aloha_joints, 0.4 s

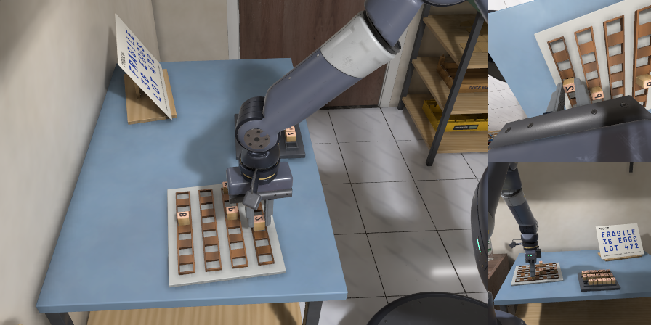R joints -10 57 79 0 44 75, 552 89 42, -1 0 -100, 91 42 -1, 21. Torso joints 549. Camera 406 643 698, 22 -71 -67, -96 -29 -1
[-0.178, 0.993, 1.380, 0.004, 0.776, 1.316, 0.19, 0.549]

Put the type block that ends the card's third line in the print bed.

[-0.149, 0.932, 1.394, 0.004, 0.824, 1.288, 0.10, 0.549]
